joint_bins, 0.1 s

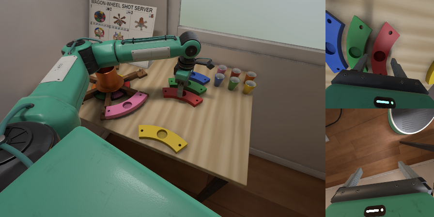R joints 30 117 -29 132 -70 78 -154, 337 -470 968, 0 0 -100, 0 100 0, 110. L joints 78 44 -79 100 82 -94 153, 595 225 847, -1 0 -100, -99 -14 1, 70. Torso joints 531. Base. Head 32 50. Camera 119 39 1317, 54 33 -77, 52 -85 0

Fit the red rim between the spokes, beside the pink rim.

128 128 128 128 128 128 128 255 128 128 128 128 128 128 128 162 128 128 128 128 128 128
